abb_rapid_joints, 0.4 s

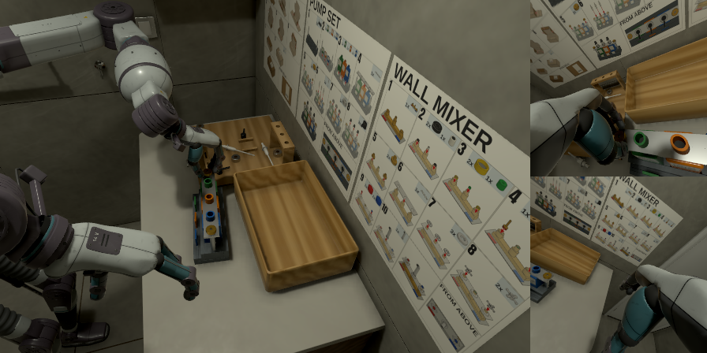R joints 61 60 -17 125 60 -99 38, 613 -354 1211, 1 0 -100, 100 0 1, 119, tips 21 -14 152, 30 130 154, 6 130 154. L joints 109 40 -100 114 53 -93 112, 690 124 1027, -2 -3 -100, -81 -58 3, 25, tips 22 -35 153, 34 -80 155, 9 -79 154. Torso joints 515. Camera 765 -637 1711, 10 72 -69, 99 -11 2
T_ROB_R: MoveAbsJ [61.3,60.5,-16.9,124.6,60.4,-98.9,38.3], vmax, fine, tool0;
T_ROB_R: g_MoveTo 119.0;
T_ROB_R: Set_thumb [21.3,-13.7,151.9];
T_ROB_R: Set_index [29.9,129.7,153.6];
T_ROB_R: Set_middle [5.8,130.3,154.5];
T_ROB_L: MoveAbsJ [108.9,39.6,-100.5,113.7,53.4,-93.0,112.0], vmax, fine, tool0;
T_ROB_L: g_MoveTo 24.8;
T_ROB_L: Set_thumb [21.9,-34.6,153.2];
T_ROB_L: Set_index [33.5,-80.5,154.6];
T_ROB_L: Set_middle [8.6,-79.2,154.4];
Set_torso [515.0];

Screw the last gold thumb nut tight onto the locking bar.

T_ROB_R: MoveAbsJ [61.5,60.4,-17.0,124.9,60.4,-99.1,38.6], vmax, fine, tool0;
T_ROB_R: Set_thumb [21.2,-13.5,151.9];
T_ROB_R: Set_index [30.0,129.5,153.6];
T_ROB_R: Set_middle [5.7,130.2,154.5];
T_ROB_L: MoveAbsJ [112.0,40.0,-104.4,114.6,53.5,-89.2,109.5], vmax, fine, tool0;
T_ROB_L: g_MoveTo 20.4;
T_ROB_L: Set_thumb [21.6,-39.3,152.6];
T_ROB_L: Set_index [33.5,-78.0,153.9];
T_ROB_L: Set_middle [8.5,-78.0,154.0];
